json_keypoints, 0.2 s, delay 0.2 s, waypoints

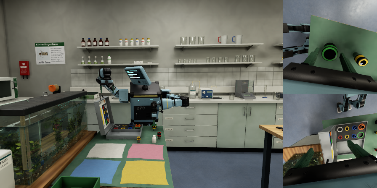R 319 -400 385, 0 0 -100, 0 100 0, 110. L 352 77 39, 1 0 -100, 99 -11 1, 67. Base. Camera 2184 -128 579, -99 4 -12, 4 100 -1
{"right": {"points": [319.4, -399.7, 505.3, 319.4, -464.7, 385.3, 319.4, -334.7, 385.4]}, "left": {"points": [351.1, 77.4, 158.9, 395.0, 72.3, 39.2, 308.8, 81.5, 38.5]}, "base": [0.0, 0.0, 0.000]}

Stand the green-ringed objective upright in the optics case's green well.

{"left": {"points": [352.0, 78.6, 155.9, 382.3, 74.7, 35.9, 321.9, 81.0, 35.9]}}
